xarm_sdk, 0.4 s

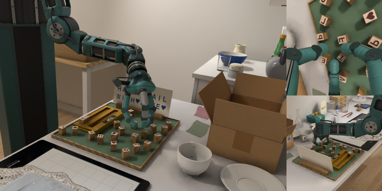R 508 65 67, 39 -26 -88, -73 49 -47, 27, tips 0 -22 152, 19 11 152, -19 11 152. Base. Camera 923 -443 399, -60 72 -35, 75 65 8
arm.set_servo_cartesian([507.6, 64.7, 66.6, -152.0, 0.2, -123.7])
arm.set_gripper_position(156)
arm.move_thumb(0.0, -21.6, 152.4)
arm.move_index(18.8, 10.9, 152.5)
arm.move_middle(-19.3, 11.1, 152.4)
base.move(0.0, 0.0, 0.0)

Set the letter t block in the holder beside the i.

arm.set_servo_cartesian([509.8, 76.6, 50.3, -152.0, 0.3, -124.5])
arm.set_gripper_position(157)
arm.move_thumb(0.0, -21.0, 152.6)
arm.move_index(18.7, 11.2, 152.4)
arm.move_middle(-20.3, 11.4, 152.8)
base.move(-0.2, 0.0, 0.0)
